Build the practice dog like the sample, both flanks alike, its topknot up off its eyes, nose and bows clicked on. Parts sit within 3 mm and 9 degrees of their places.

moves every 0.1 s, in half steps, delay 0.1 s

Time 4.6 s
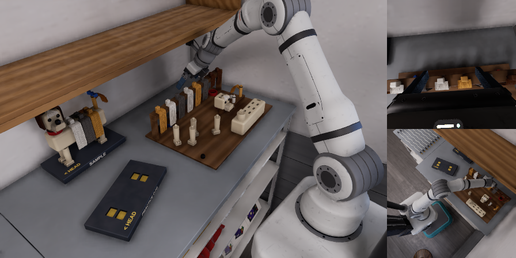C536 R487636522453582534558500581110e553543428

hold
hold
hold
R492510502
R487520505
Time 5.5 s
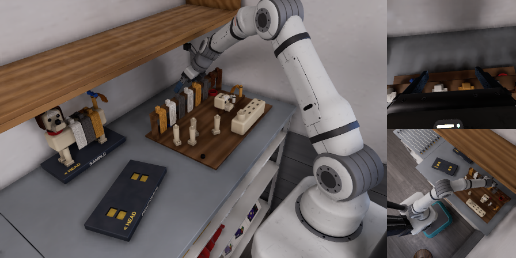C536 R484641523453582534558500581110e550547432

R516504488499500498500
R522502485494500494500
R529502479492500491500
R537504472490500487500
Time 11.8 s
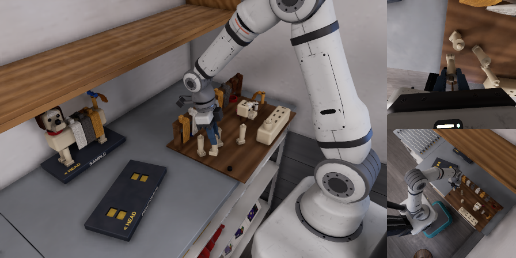C536 R512648435524597492531500595022e549526397

R450492481498460501500
R444494484501460502500
R443496485501460502500
R443496485500460500500
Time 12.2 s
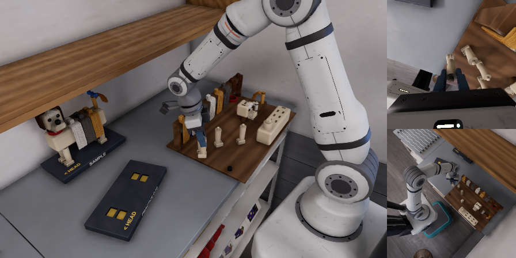C536 R501646431525597499502500600022e545527393

R442496487500460500500
R441496486501460502500
R441496486499460503500
R438496485499460503500
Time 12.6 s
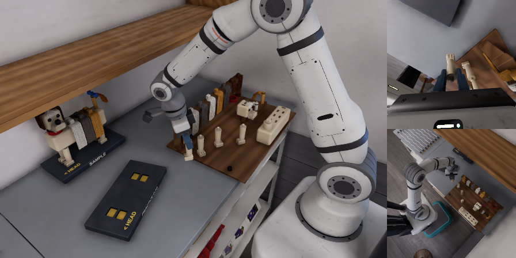C536 R489646428524597506474500597022e539529391

R438496485500460500500
R438496485500460500500
R440496484499460503500
R440498484499460503500
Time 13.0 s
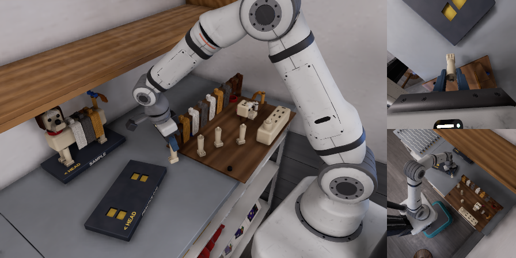C536 R477645424522597513448501585022e534531388

R438500485501460502500
R436502486500460500500
R438504485500460500500
R438506485499458503500
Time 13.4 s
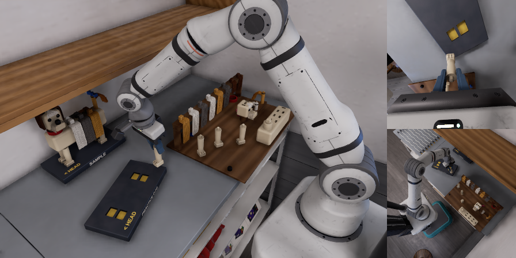C536 R464645421517597518426500567022e528534386

R437510483499460503500
R438512485501460502500
R441516486500462500500
R453512486500470500500
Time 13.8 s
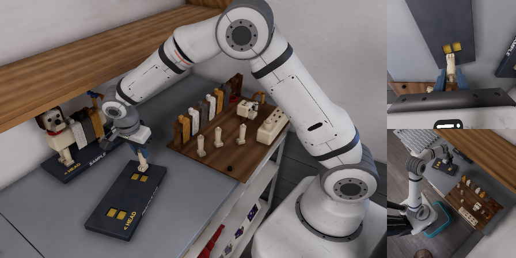C536 R452647418510597522410499543022e522538384

R467508491498480501500
R484504496499488503500
R495502499
hold
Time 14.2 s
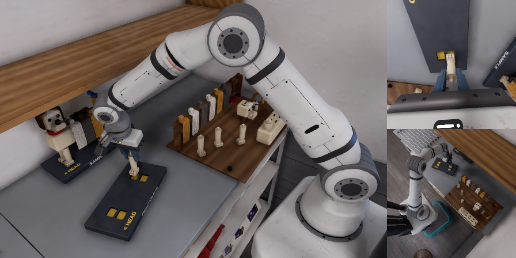C536 R446649416506597523405499531022e518541384

hold
R499508498
R499516498
R499518498
R502512499
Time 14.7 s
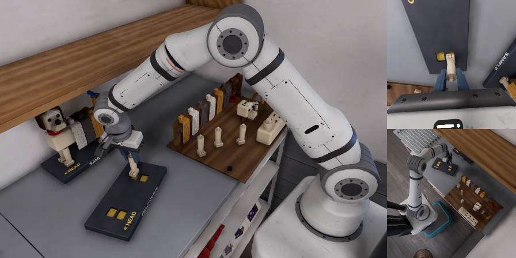C536 R445651416506597523405499531022e517542384

R502510499
R500512500
R500510500
hold
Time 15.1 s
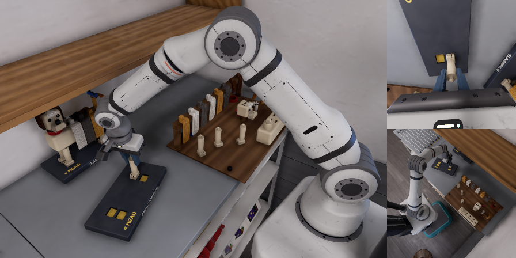C536 R446653416506597523405499531022e516543384

hold
R500500500500500500510
hold
hold
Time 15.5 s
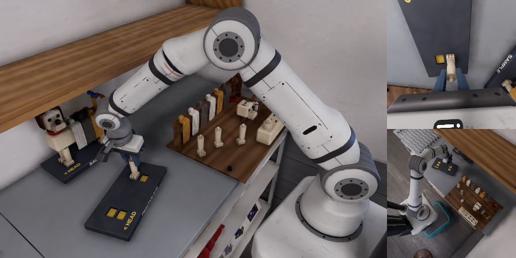C536 R446654416506597523405499531022e516543384

hold
R499496498
R500480496
R498464492
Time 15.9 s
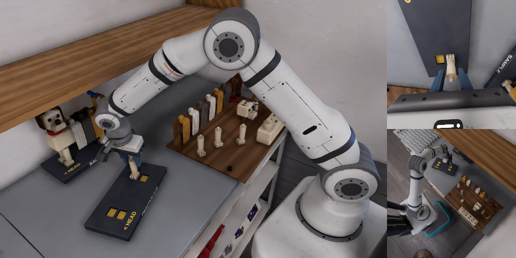C536 R445653416506597523405499531032e516543384

R500452493500502500500
R505452497498504501510
R517460509497508502500
R534472522496512505500
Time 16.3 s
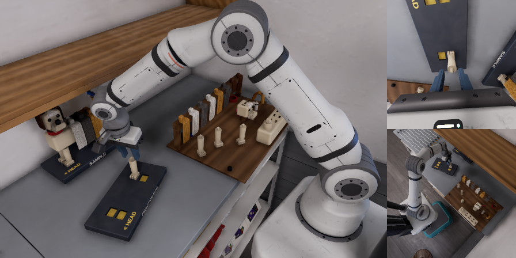C536 R446644415506597522405499533032e519540383

R557484534494520506500
R578494543491524505500
R591502549489528504500
R595506552490528506500
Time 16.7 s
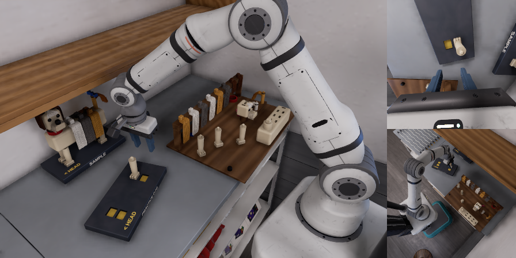C536 R458642422505599516411497546042e528534386

R596506551490530506500
R596506551491530505500
R596508551491530505500
R596510551491530505500
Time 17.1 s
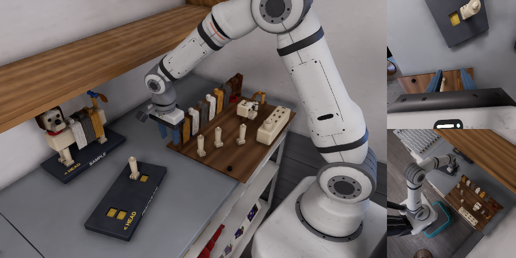C536 R478643433504600508423498564042e539529391

R593508548491528505500
R586506545491526505500
R569506536493522504500
R550504527497516502500
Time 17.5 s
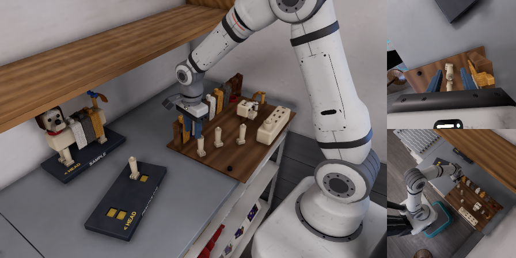C536 R496645443500600501437499577042e549526396

R526502513498508501500
hold
R500500500
hold
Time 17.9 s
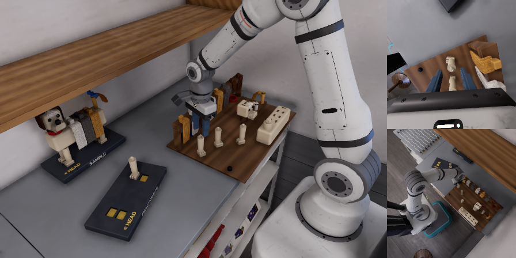C536 R501645445499600500441500581042e552525397

R500502500502500499494
R500510500502496499500
R500522500500490500500
R498534501500490500500
